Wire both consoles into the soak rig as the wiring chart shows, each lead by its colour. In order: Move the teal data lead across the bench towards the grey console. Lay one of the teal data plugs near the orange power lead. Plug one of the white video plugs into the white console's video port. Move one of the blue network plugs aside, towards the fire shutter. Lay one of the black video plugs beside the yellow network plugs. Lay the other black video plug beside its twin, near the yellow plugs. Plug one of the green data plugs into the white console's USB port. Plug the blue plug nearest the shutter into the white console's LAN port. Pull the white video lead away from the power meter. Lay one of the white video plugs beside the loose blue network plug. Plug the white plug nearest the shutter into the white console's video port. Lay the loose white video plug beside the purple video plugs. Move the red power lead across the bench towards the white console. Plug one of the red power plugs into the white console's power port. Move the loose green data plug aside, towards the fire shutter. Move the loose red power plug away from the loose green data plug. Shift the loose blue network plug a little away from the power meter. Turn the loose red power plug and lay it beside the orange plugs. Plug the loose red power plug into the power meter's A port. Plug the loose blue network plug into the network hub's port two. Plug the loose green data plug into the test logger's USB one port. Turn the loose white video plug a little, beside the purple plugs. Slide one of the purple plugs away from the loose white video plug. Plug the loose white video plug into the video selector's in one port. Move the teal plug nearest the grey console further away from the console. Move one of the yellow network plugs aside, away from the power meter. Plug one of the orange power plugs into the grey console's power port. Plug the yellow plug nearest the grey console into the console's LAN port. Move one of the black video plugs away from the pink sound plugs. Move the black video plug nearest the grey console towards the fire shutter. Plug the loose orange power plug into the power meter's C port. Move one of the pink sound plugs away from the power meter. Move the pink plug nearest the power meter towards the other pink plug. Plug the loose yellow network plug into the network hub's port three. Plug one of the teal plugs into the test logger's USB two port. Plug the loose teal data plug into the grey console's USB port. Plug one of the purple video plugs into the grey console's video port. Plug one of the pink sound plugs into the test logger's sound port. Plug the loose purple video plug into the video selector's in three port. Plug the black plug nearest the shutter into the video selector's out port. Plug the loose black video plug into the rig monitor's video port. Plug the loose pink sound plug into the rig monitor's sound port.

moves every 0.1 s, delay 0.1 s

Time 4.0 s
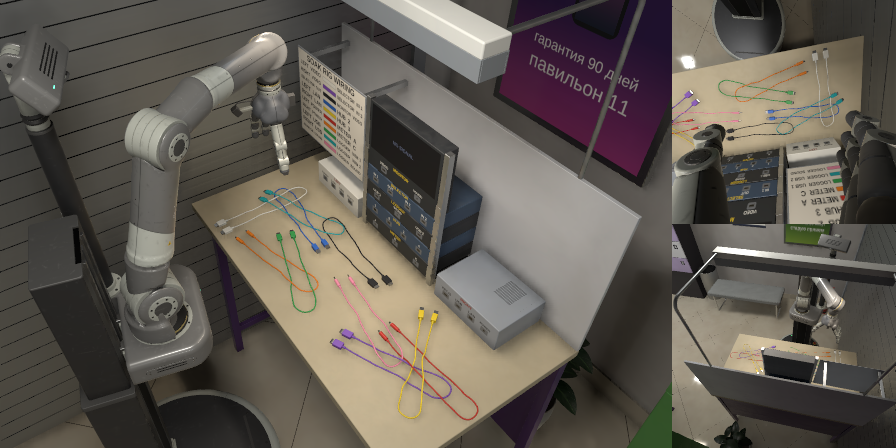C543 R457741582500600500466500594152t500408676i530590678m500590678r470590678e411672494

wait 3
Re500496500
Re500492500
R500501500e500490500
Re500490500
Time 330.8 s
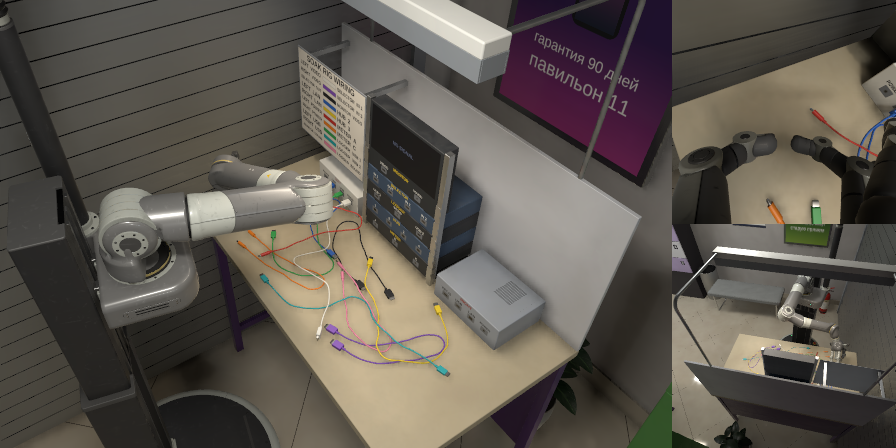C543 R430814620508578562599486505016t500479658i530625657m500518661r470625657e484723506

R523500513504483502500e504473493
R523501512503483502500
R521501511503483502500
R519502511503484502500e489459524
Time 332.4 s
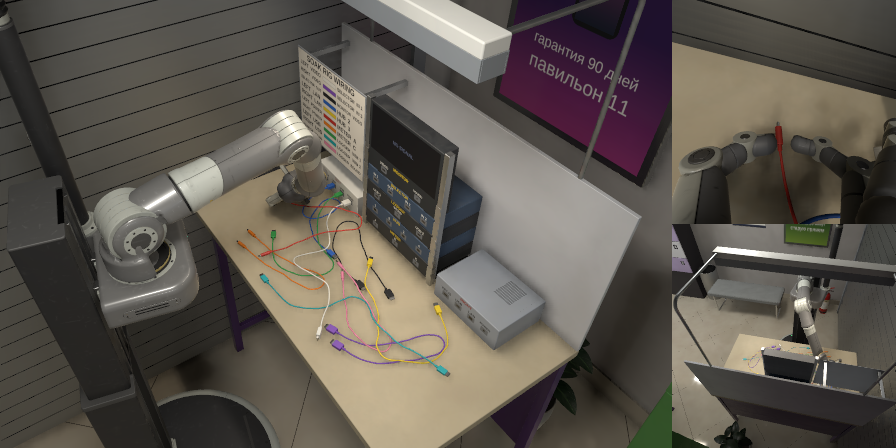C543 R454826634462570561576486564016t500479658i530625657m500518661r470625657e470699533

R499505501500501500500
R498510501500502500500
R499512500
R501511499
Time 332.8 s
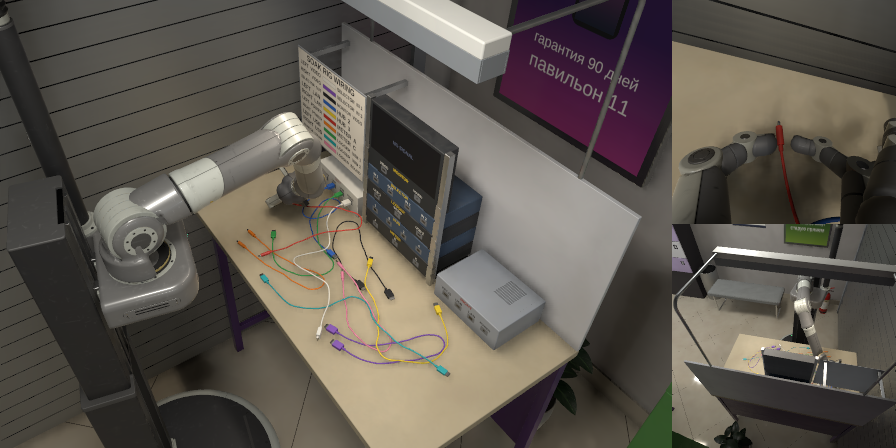C543 R453828634462570561577487563016t500479658i530625657m500518661r470625657e470701533

R501508499
R500506499
hold
hold
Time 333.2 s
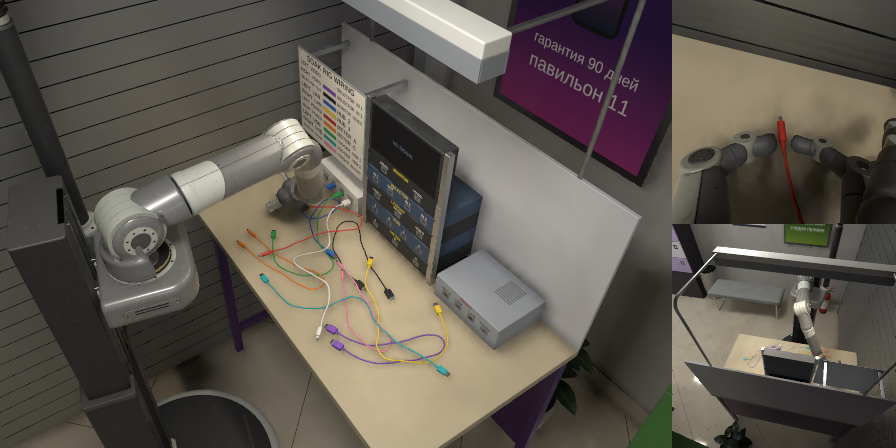C543 R453832634462570561577487562015t500480657i530625657m500518661r470625657e471705533

Rt500504501m500494500
hold
Rt500504500m500494499
Rt500504500m500494499
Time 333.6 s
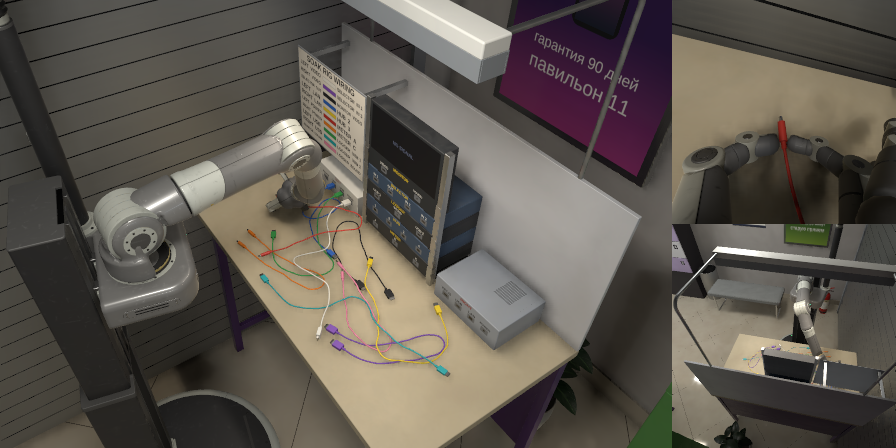C543 R453832634463570561577487562007t500483658i530625657m500514661r470625657e470705533

Rm500495499
R500500500t500499500m500499500
Rt500501499i500498502m500496498r500498502
Rt500503499i500493506m500494497r500493506
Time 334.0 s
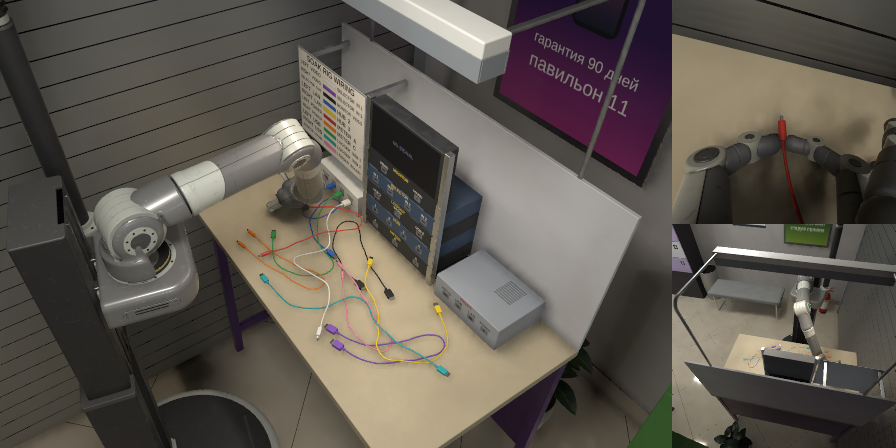C543 R453832634463570561577487562004t500484658i530625657m500511661r470625657e471705533

Rt500502499i500493506m500496498r500493506
Ri500492506m500495498r500492506
Ri500492506m500495497r500492506
R500501500t500503498i500492506m500494497r500492506
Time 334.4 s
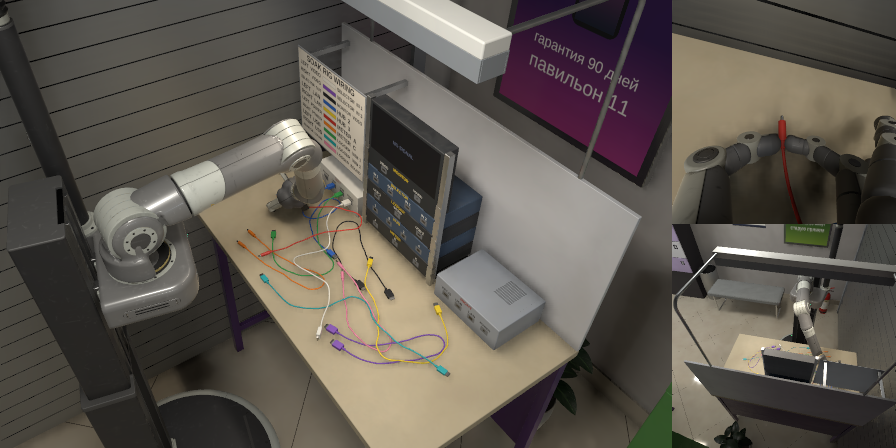C543 R454832634463570561577486562003t500484658i530616664m500511660r470619662e471705532

Ri500492505r500492506
Rt500504498i500494504m500493496
R499500500t500507496i500495503m500489493r500492506
R499498499t500509495i500493504m500486492
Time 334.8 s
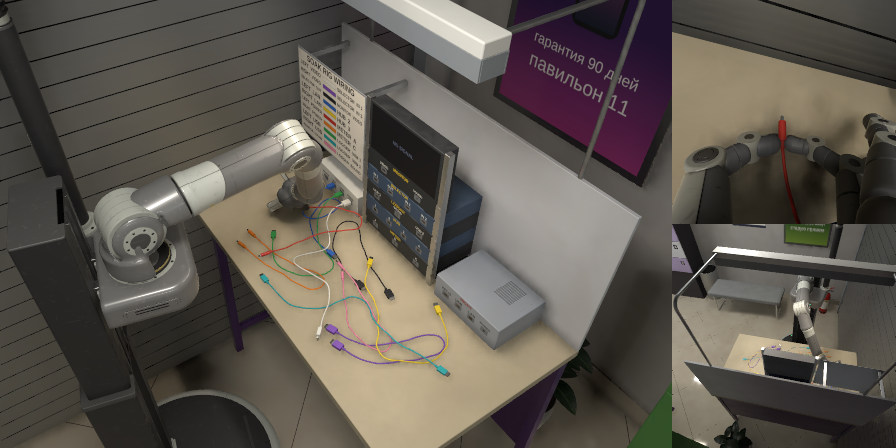C543 R454832634464570562577485562003t500484658i530607670m500511660r470617663e471705532

R499496499r500492505
R498493499i500494503r500492505
R495483497499501501500i500495502r500492505
R492475495498502499500t500508496i500495502m500488493r500492505
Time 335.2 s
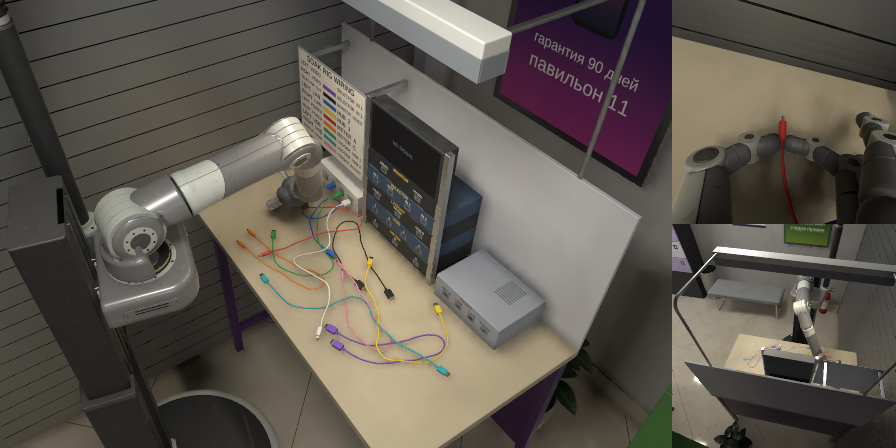C543 R453829633463570561577486562003t500484658i530600674m500510660r470608669e471703532

R489477493494506496500t500507496i500495502m500489494r500492505
R485484492491510494500t500506497m500491495r500492504
R483490491489512493500t500507496m500489494
R483493489488513494500m500488493r500496502
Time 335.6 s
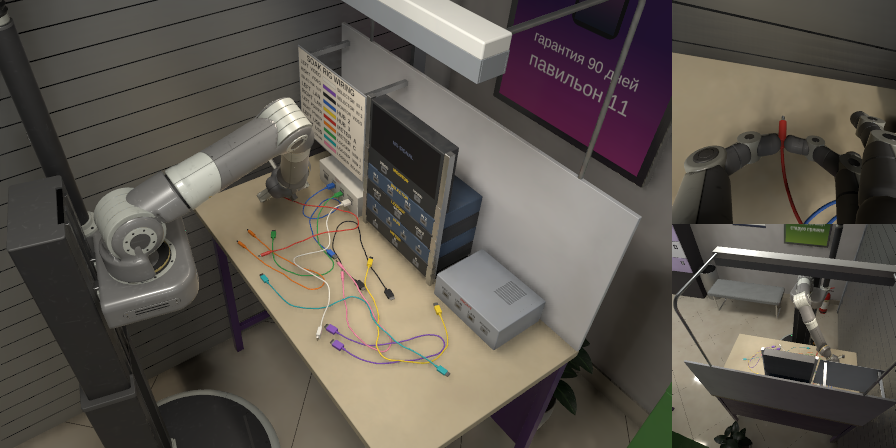C543 R448820630475578558583487554003t500484658i530595676m500510660r470599675e469689530

R481495488488513494500t500508495m500487492r500497501
R479497487487513494500t500509495m500486492
R476498486487513495500
R476499486488514496500e457475527
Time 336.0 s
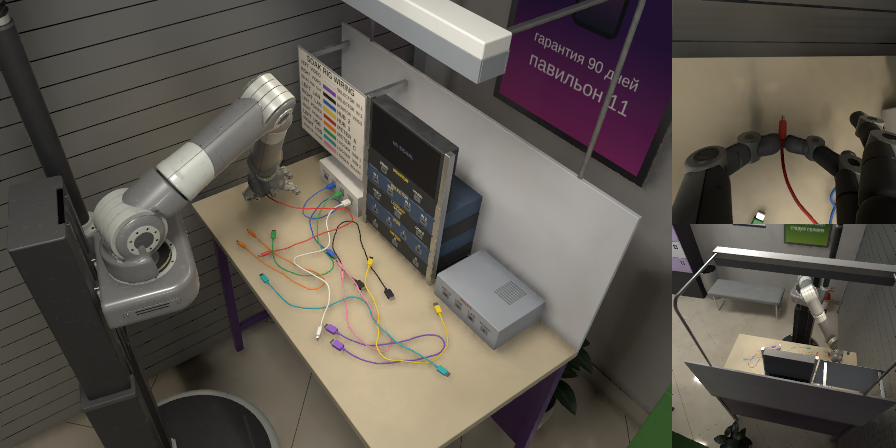C543 R440819624492588546592488538003t500484658i530594676m500510660r470595676e460678536

R478500485488514496500e458480525
R480500486488515497500
R482500490489516498500
R484501491490516499500
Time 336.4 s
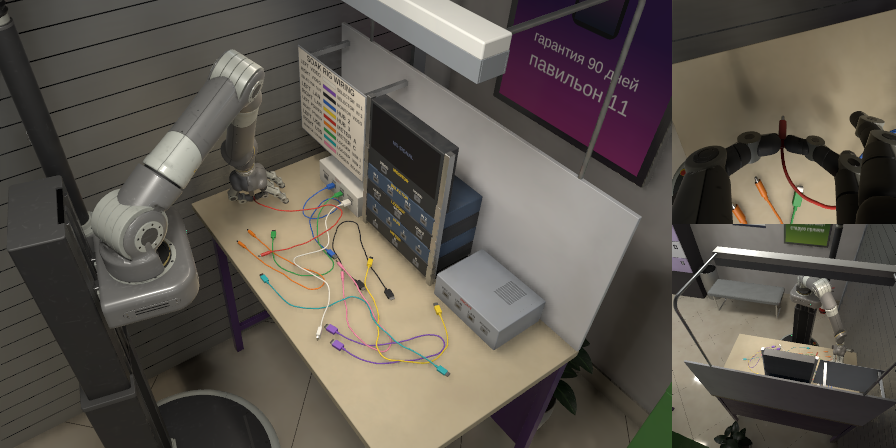C543 R431818618505595531598489518003t500484658i530594676m500510661r470595676e444669546

R489501492492516500500
R493500495494517500500
R497500499497518500500
R502501501499518500500
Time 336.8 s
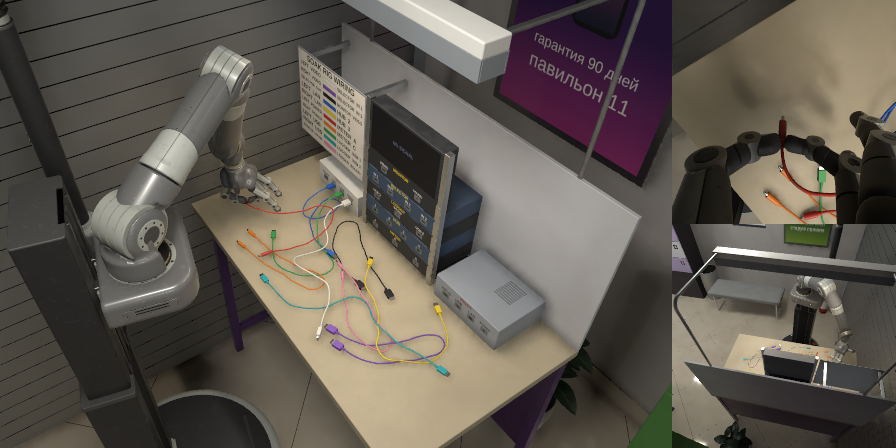C543 R427819615511598518599490494003t500484658i530594676m500510661r470595676e437669550

R508500503502518499500
R512500506504517499500
R515500509506517498500
R519500511508516496500
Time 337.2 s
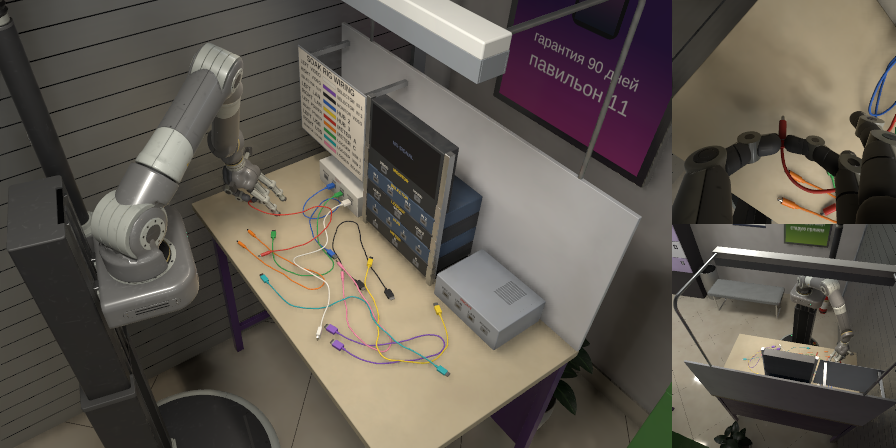C543 R431819617517597518594490466003t500484658i530594676m500510661r470595676e432668553

R522500513509515495500
R524500514509515494500
R527500516510514492500
R528500517510513491500
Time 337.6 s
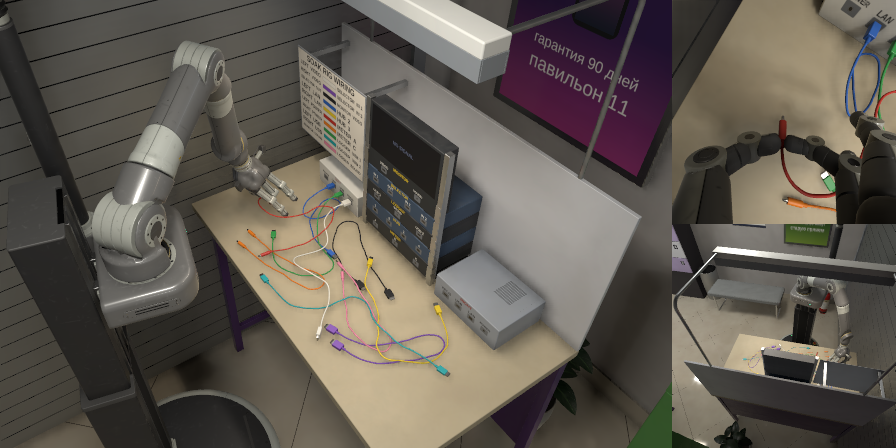C543 R442819623529592525582489444003t500484658i530594676m500510661r470595676e421668558

R528500518510513491500
R530501518510513490500
R529501519510512489500
R527502518509512488500
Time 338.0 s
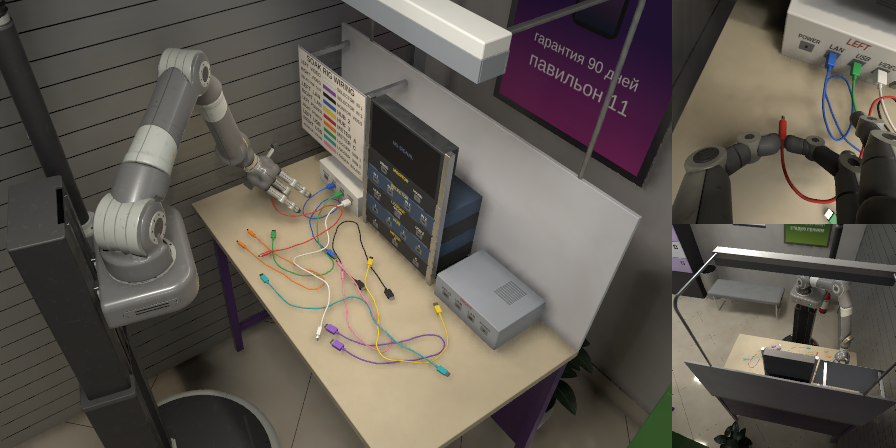C543 R455819631547583531567489427003t500484658i530594676m500510661r470595676e411674563

R526503516509512488500
R526504517508511488500
R531505519506508490500
R534507521504505493500
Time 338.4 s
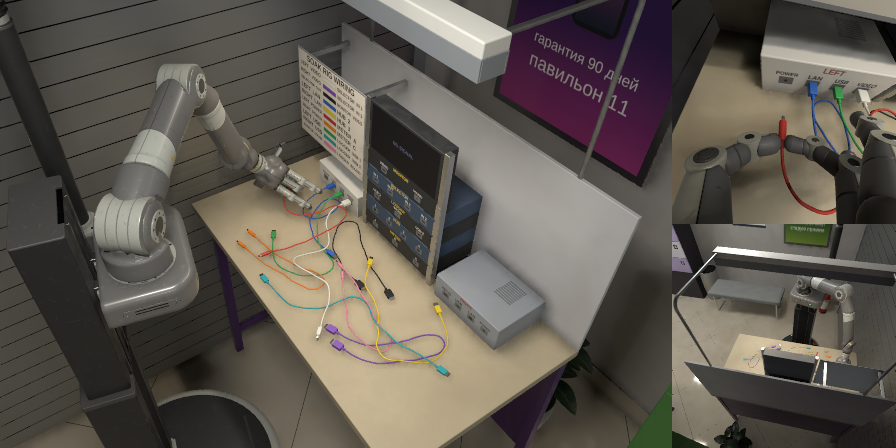C543 R467821639565570530552489415003t500484658i530594676m500510661r470595676e406686568

R531507518502503496500
R523506513
R512503506
hold
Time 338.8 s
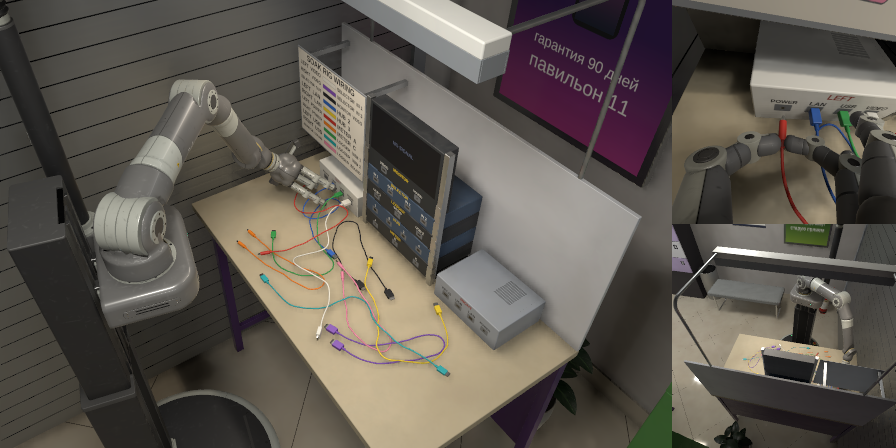C543 R480823646569566529548488413003t500484658i530594676m500510661r470595676e411698570

Rm500487493
Rt500506497m500491495r500499501
R501500500500499500500t500505497m500492496
R501500500500497499500
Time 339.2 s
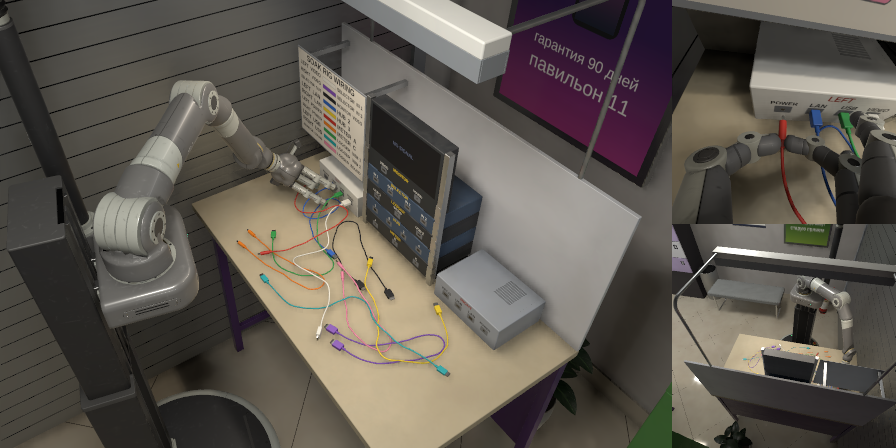C543 R480823646569566530548489413003t500484659i530594676m500510661r470594676e412698570

R502499500499495498500
R503499500r500500499
R504500501
R504500502t500506497m500491495
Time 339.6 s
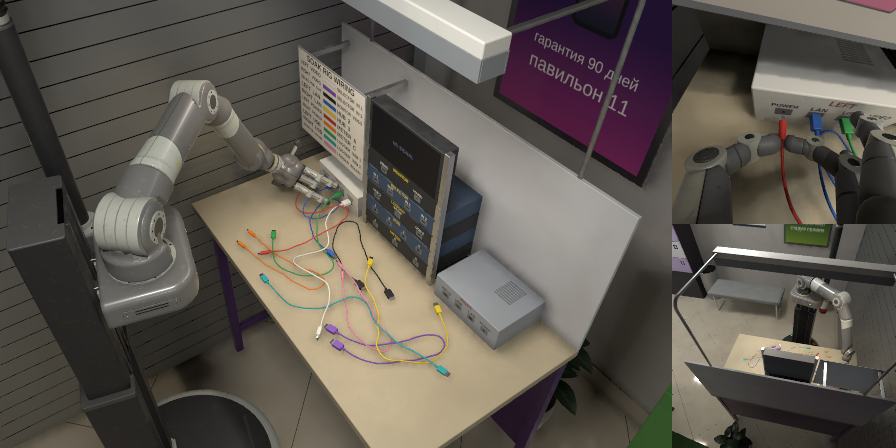C543 R481823646569565532552487416003t500484659i530594676m500510661r470593677e411698570

R504500503t500507496m500490494r500501500
R504500503m500488494
R504500502t500508495m500487492
Rt500509495m500486492
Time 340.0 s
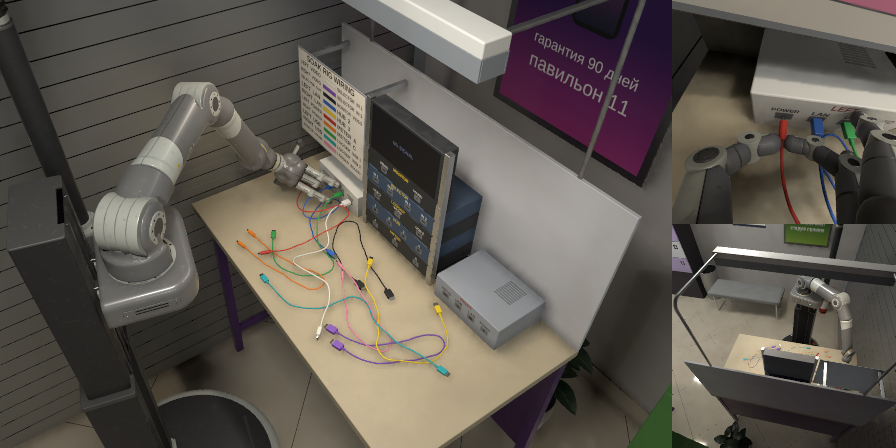C543 R482823647569565532552487415003t500484659i530594676m500510661r470594676e413699570

Rt500510494m500484491
hold
hold
R501499500503498495500
R501500499506497490500
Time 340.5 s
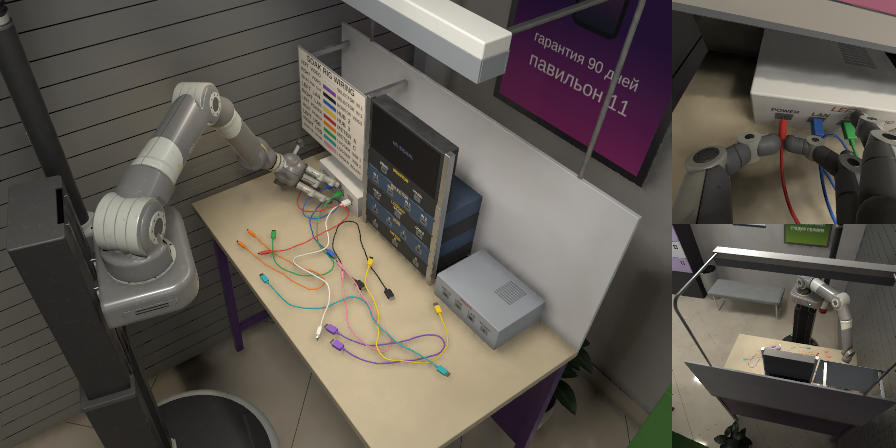C543 R482823648569564533552487415003t500484659i530594676m500510661r470594676e413699570

R501500500506497488500
R501500500507498488500
R501500499508499488500
R501500500507499489500
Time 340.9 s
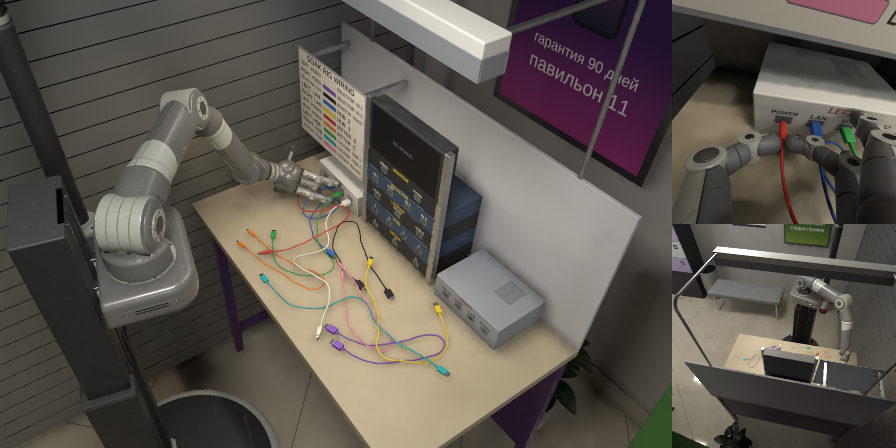C543 R483823647578548541552487416003t500484659i530594676m500510661r470594677e404706572

R502500501504499493500
R503500501
R504499502
R505499503
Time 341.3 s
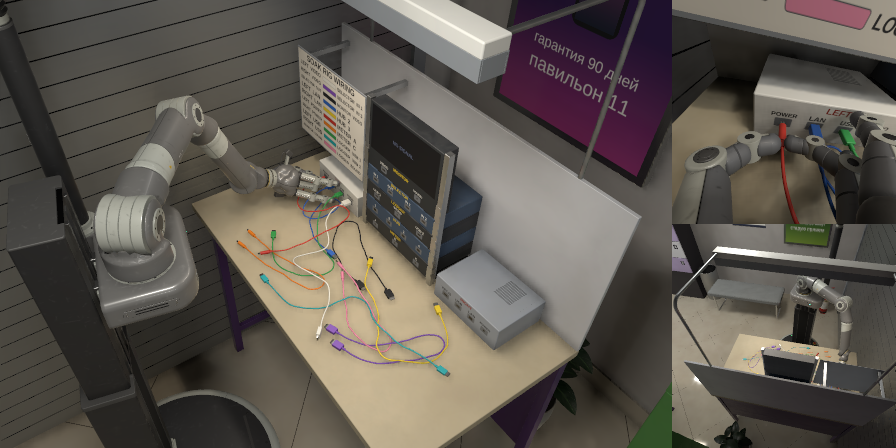C543 R483823648581539544552487416003t500484659i530594676m500510661r470594677e400712573

hold
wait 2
R503500501i500503499m500486491r500503498
R502500501t500504497i500514493m500494495r500515492
R501500501t500499498i500519489m500503498r500522488
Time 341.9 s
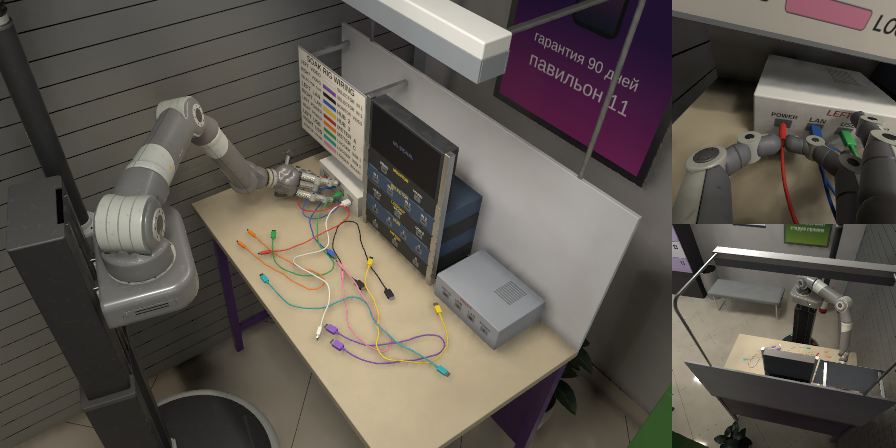C543 R483823648581539544552487416003t500484659i530596675m500510661r470595676e400712573

R500501500t500497500i500521487m500506500r500520488
R500505499502503502500t500496500i500518487m500507500r500519486
R500508498503505504500t500497501m500505501r500516487
R500506499502503503500m500502500r500514488
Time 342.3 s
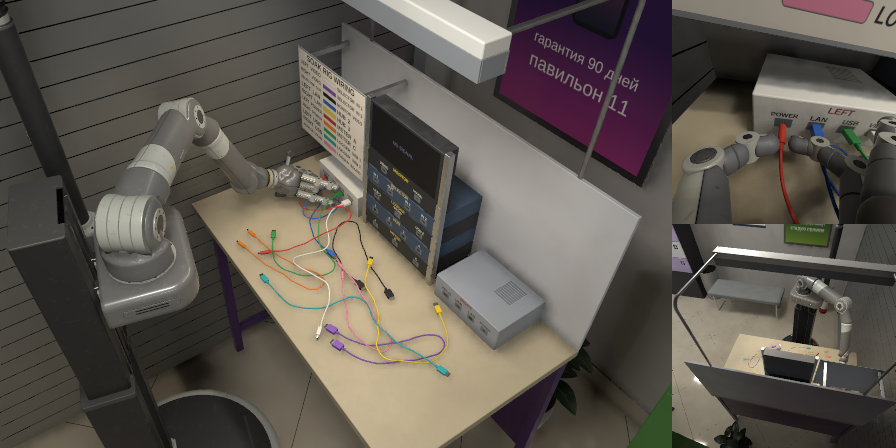C543 R483824648582539542550490414011t500482658i530622660m500516660r470615665e401713573

Ri500503497r500505495
Rr500503497
Rr500503497
R499501499t500505500i500502498m500496500r500504496
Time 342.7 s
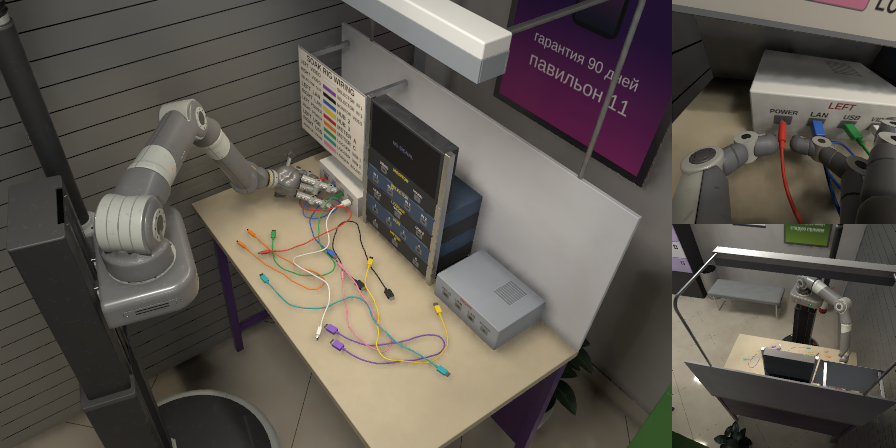C543 R483825648582540542549491413013t500480658i530622659m500517660r470621660e401714572

R498502499m500495500
R498503499500501501500t500505500m500495500r500503497
Rt500504500m500495500
R500501500t500501500m500498500
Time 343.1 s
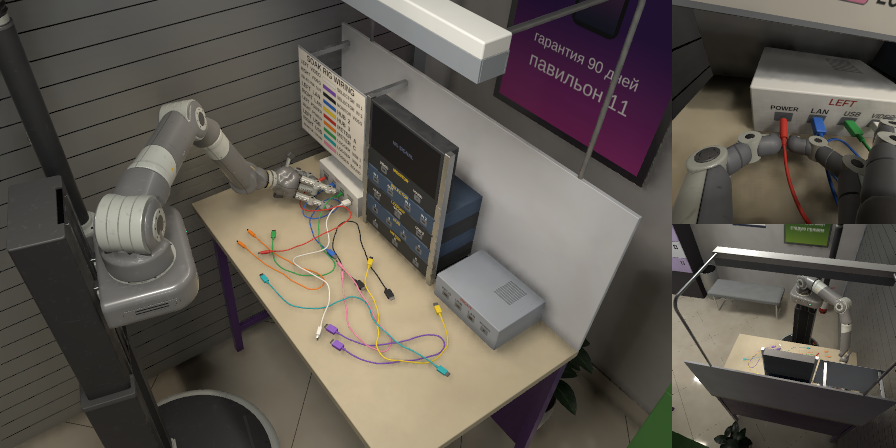C543 R483826648582541541548491413005t500485658i530622660m500513660r470621661e401714572

R501500500t500502498i500502498m500495497r500503497
R501499500t500506496i500498501m500489494r500499501
R501497499t500509495i500494504m500486492r500495504e497499501
R502496499i500493505r500493505e496499501
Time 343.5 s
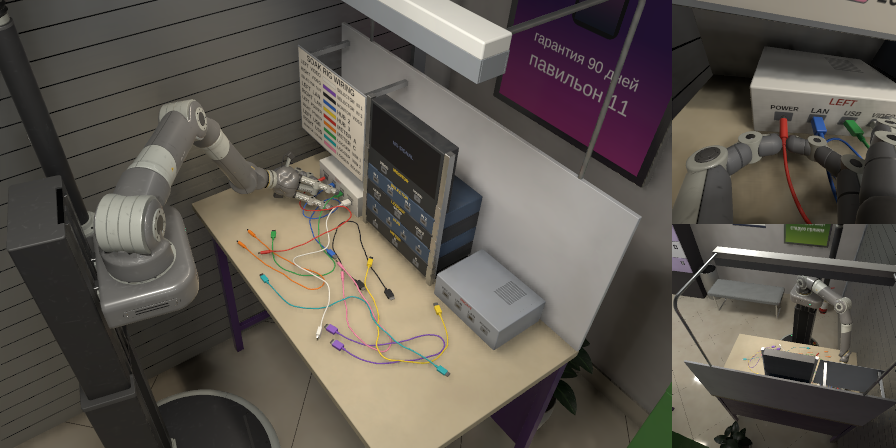C543 R483826648581541541548492413003t500485658i530618663m500512660r470619662e401714572

Ri500495503r500492506e499498500
R503497500i500498501m500486492r500492505
R505499501i500501499r500492505
R506499503
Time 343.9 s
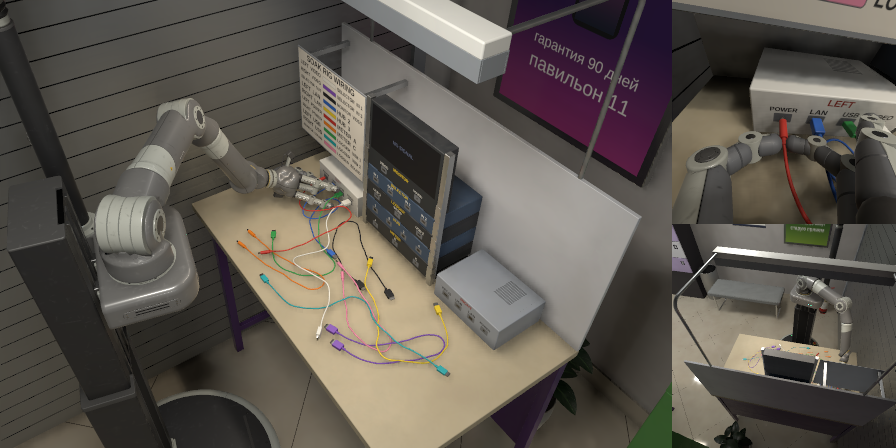C543 R483825648581541541548492413003t500485658i530605672m500512660r470609669e401714573

R507499503i500504497r500493504
R508499503
R509499504r500494503
R509499504
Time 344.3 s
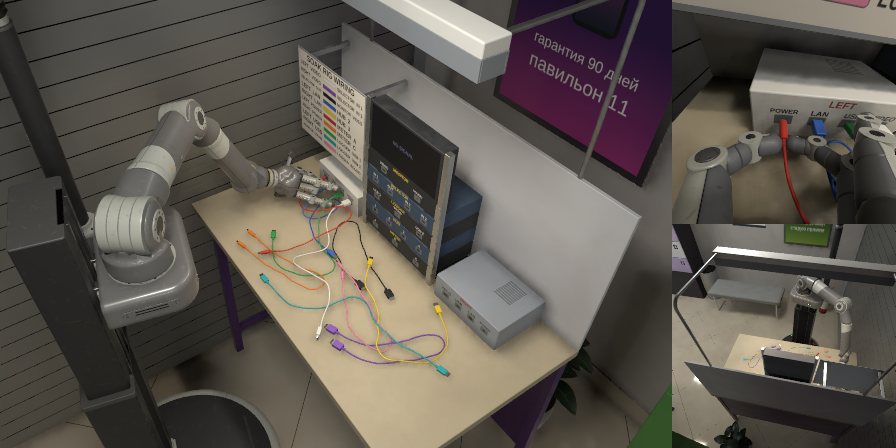C543 R483825648581541541548492413003t500485658i530602674m500512660r470601673e401714572

Rr500496502
R509498503
R508498503
hold
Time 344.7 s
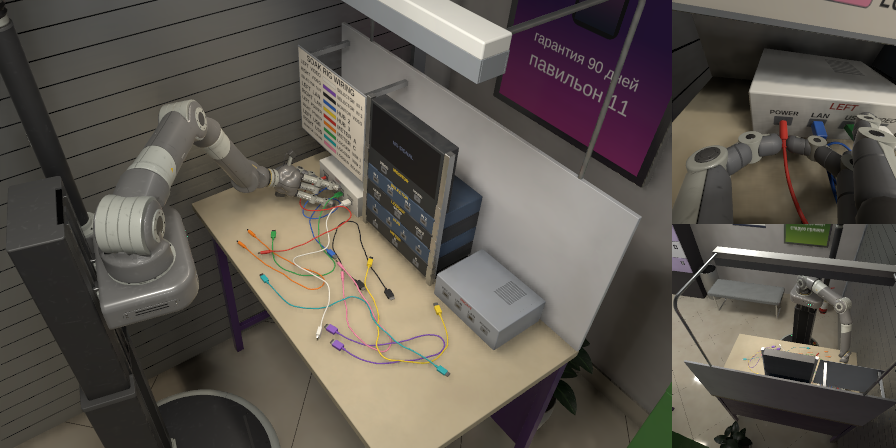C543 R484825649581541541548492413003t500485658i530602674m500512660r470597676e402715572

hold
hold
R504499501t500508495i500507495m500488493r500501499
R502500500t500502497i500508495m500495496r500513493
R500500499t500497499i500516489m500503499r500522486
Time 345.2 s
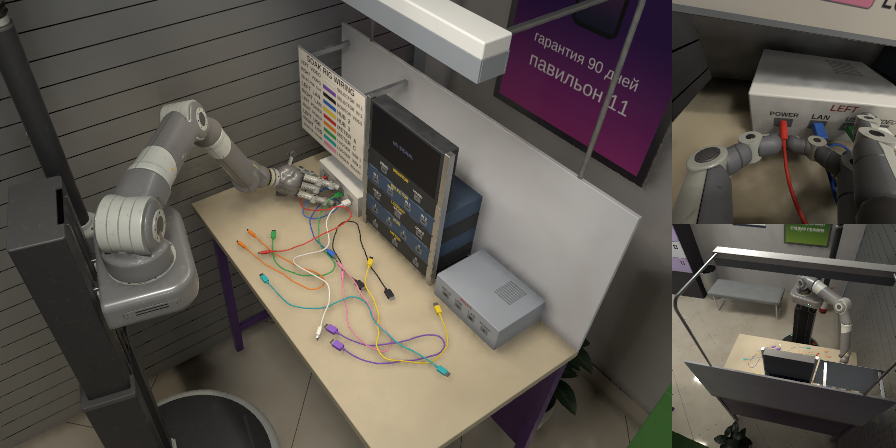C543 R485825649581541541548491413003t500485658i530603674m500512660r470598675e402715572

R498500498501500501500t500495500i500522483m500506501r500522485
R495497497503500502500t500495500i500515488m500507501
R493494497505500503500i500508493m500507502r500509493
R491491499507500505500i500505496
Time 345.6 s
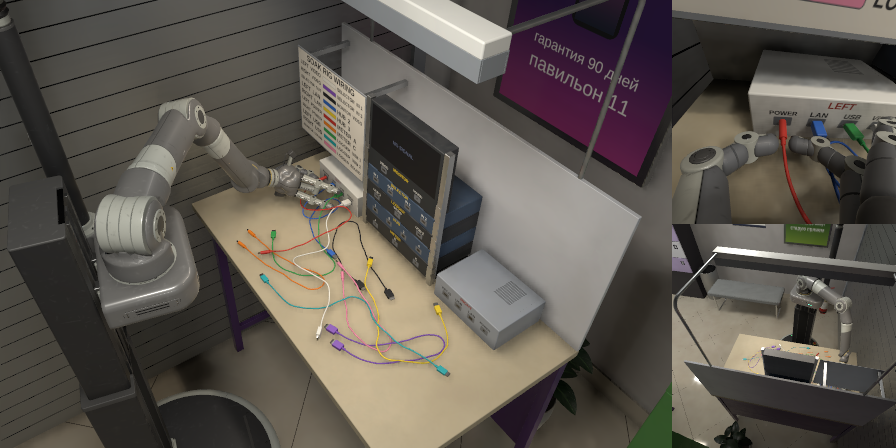C543 R483825648581541542548495413013t500481658i530621661m500517660r470621660e401713573

R490489502508500506500i500505496
R490490507506500505500i500503497m500499500
R490492511504500503500
R491495512i500501498
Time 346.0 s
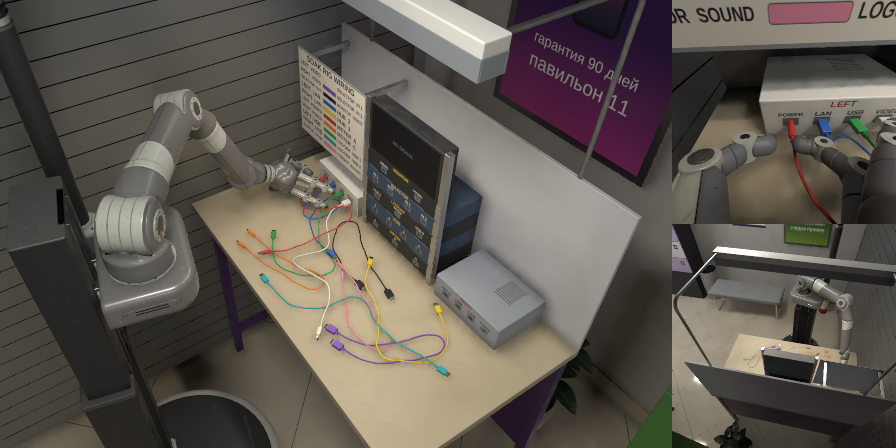C543 R479820650577543547548508413017t500479657i530623658m500519661r470625657e399707573

R491495512501500500500i500503497
R492490508500500499500i500503497
R492484503498500499500i500503497
R491479499496500498500
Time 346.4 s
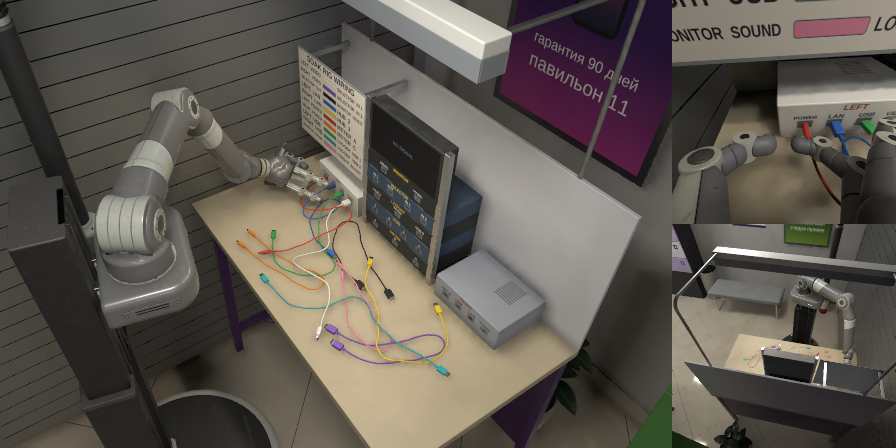C543 R475817654578542547548508413016t500479657i530621660m500518660r470625657e398706573

R490479496496500497500i500503497
R494486497497500498500i500503497
Ri500503497
R501500499i500503497
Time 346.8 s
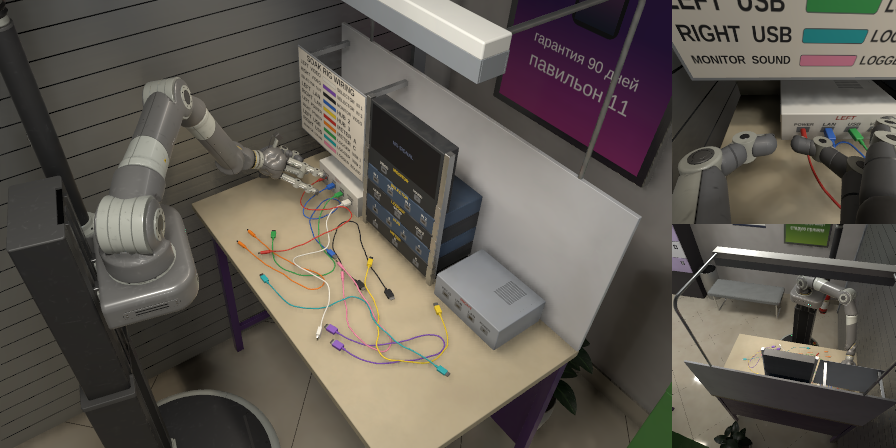C543 R472810653579543545549502413016t500479657i530619662m500518660r470625657e395698572

Ri500503497
R499499499t500496501i500503497m500504500
R497498493498498502500i500503497
R495497484496495505500i500504496
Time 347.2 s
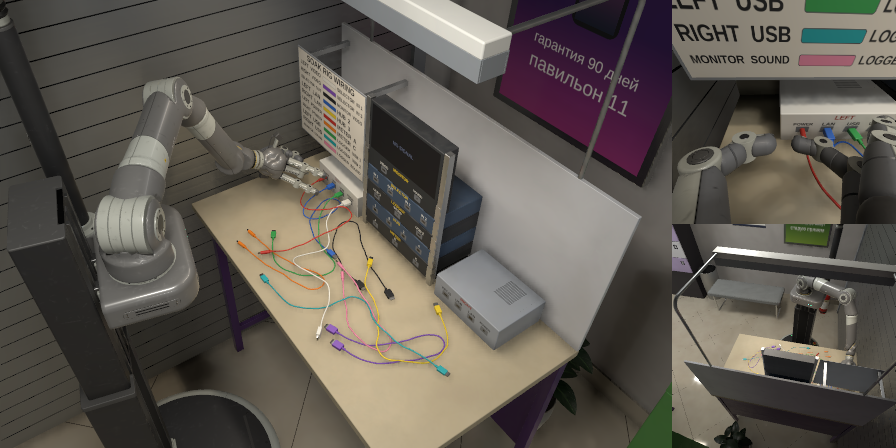C543 R471810653578543545549502413019t500478658i530616664m500520660r470625657e395698572

R493497475493493508500t500498500
R490499469491491510500i500506495
R488501465489490511500
R487502463488490511500
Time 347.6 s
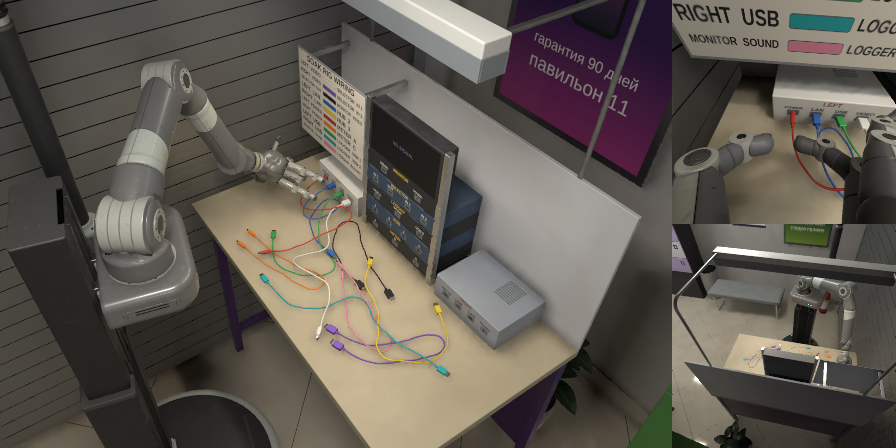C543 R467809641567557548559499419023t500475658i530616664m500522660r470625657e398684569

R488501464488489511500i500505496
R489501466488489510500i500505496
R490502469488489509500i500505496
R490502471487489509500i500504496
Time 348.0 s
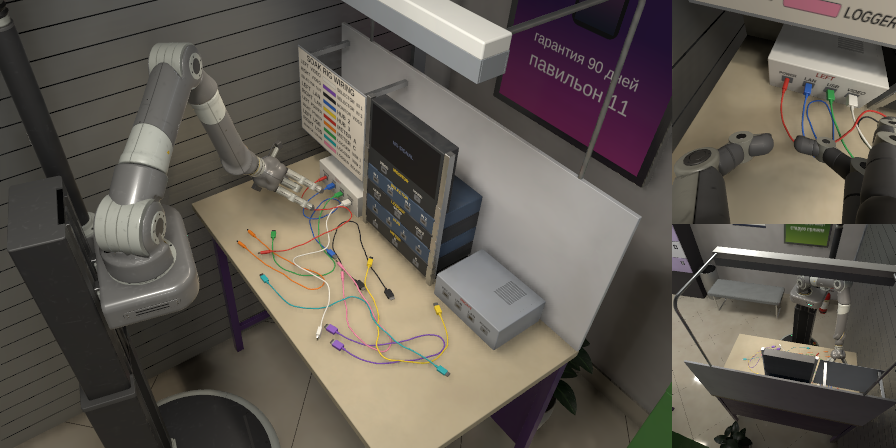C543 R461810626549574546571495430024t500475658i530621660m500522660r470625657e407669562

R490501471486489509500
R489501470486489509500
R489502468486489508500
R488503467486489507500
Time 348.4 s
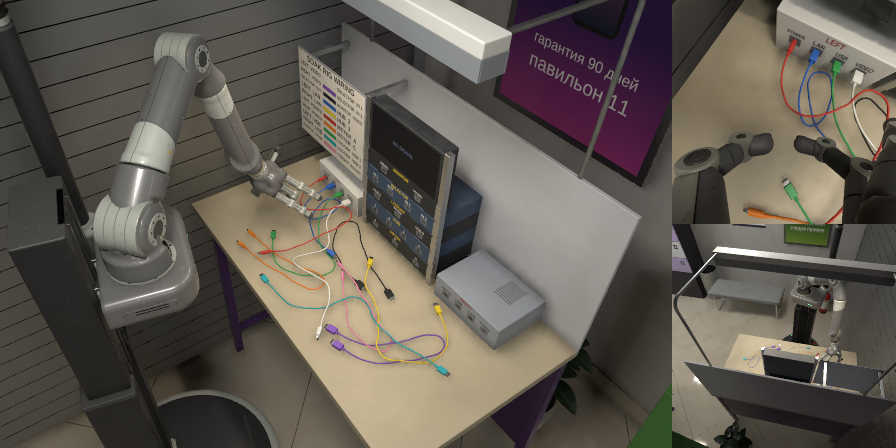C543 R456811612533587536583492444024t500475658i530624657m500522660r470625657e414661555

R487505466486489506500
R488507467486489506500
R490516472488490505500
R492524477490492503500
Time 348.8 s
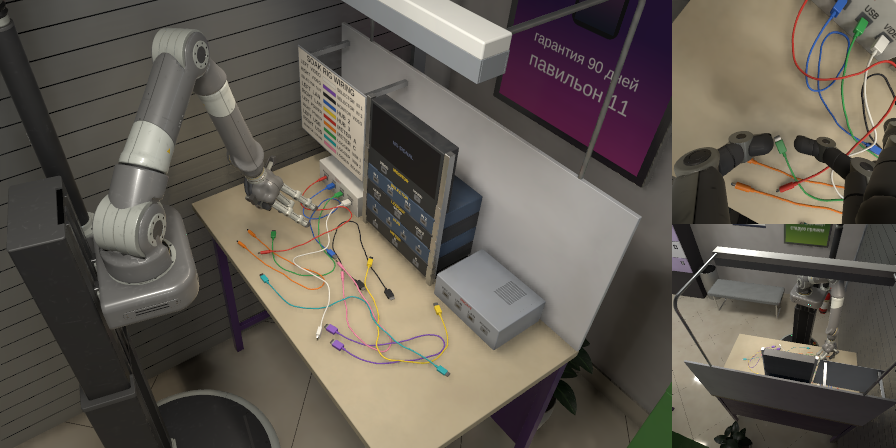C543 R450814598520595522591490461024t500475658i530624657m500522660r470625657e414656552

R495528485494496502500
R497525494
R499514498
R500504499
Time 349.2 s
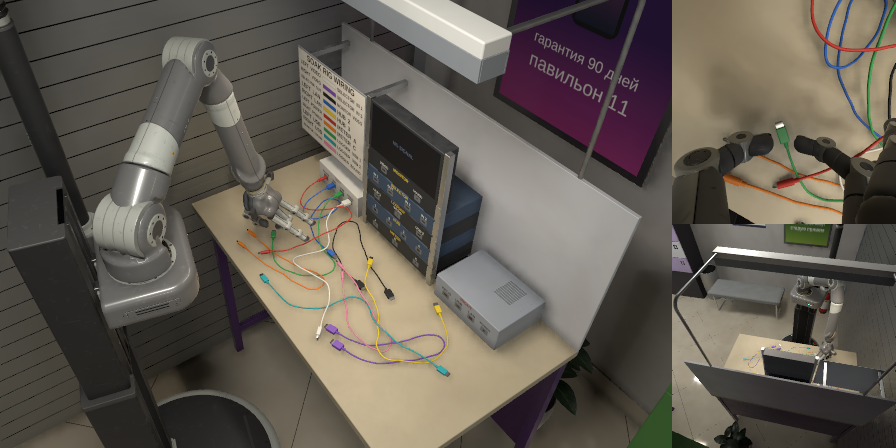C543 R448825592517597516594490466024t500475658i530624657m500522660r470625657e417664556

hold
hold
R501504499
R502509497500501500500
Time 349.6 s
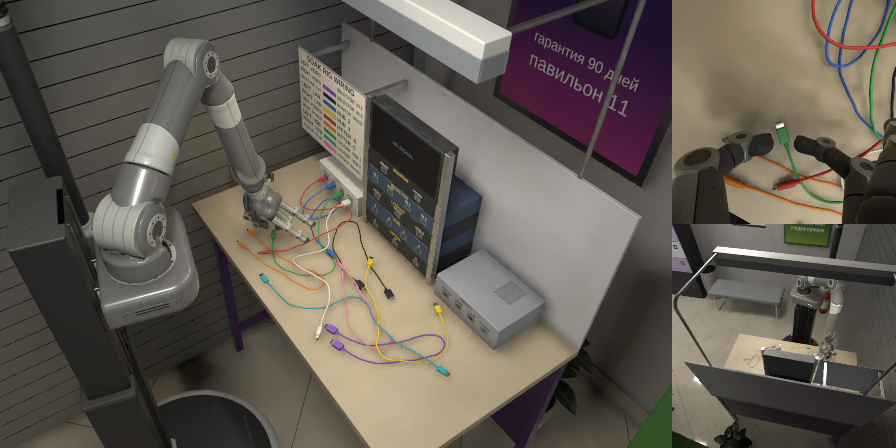C543 R448826592517597516594490466024t500475658i530624657m500522660r470625657e418664556

R501514497
R500515499
R500512500
R501507500
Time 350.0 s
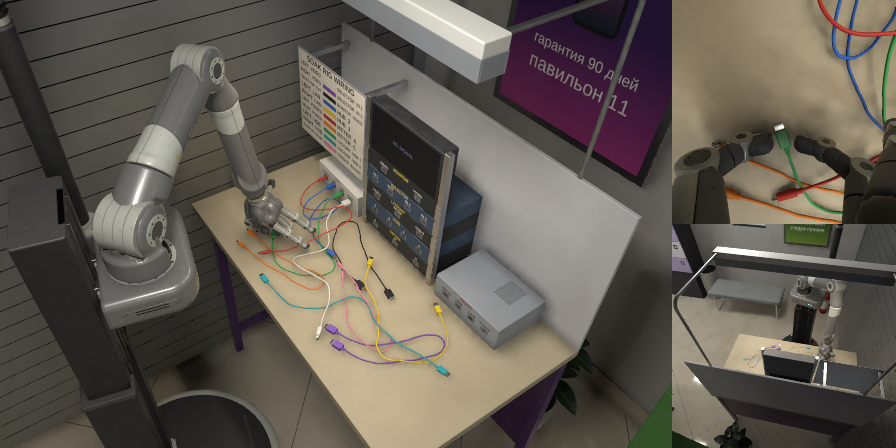C543 R449832591517597516593490466024t500475658i530624657m500522660r470625657e420669558

hold
hold
Rt500504501m500495500
hold
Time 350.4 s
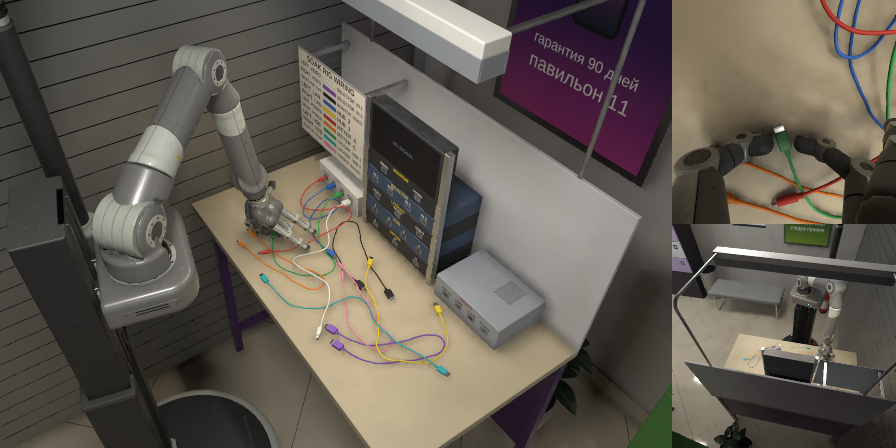C543 R449833591517597516593490466023t500476657i530624657m500522660r470625657e421670558

Rt500504501m500495500
Rt500503501m500495500
Rt500499501m500498500
Rt500500499i500499501m500496498r500499501
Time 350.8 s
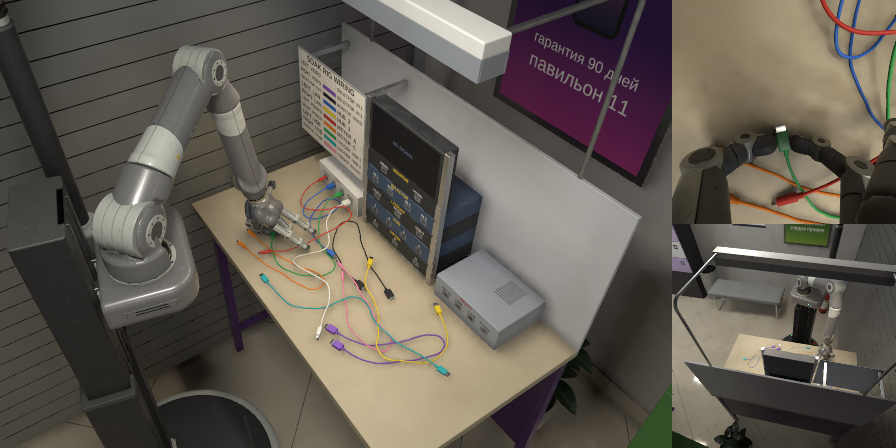C543 R449833591517597516593490466014t500480658i530624657m500517661r470625657e422670558

Rt500503498i500494505m500493496r500495504
Ri500493506r500492507
Ri500492506m500495498r500493506
Ri500492506r500492506
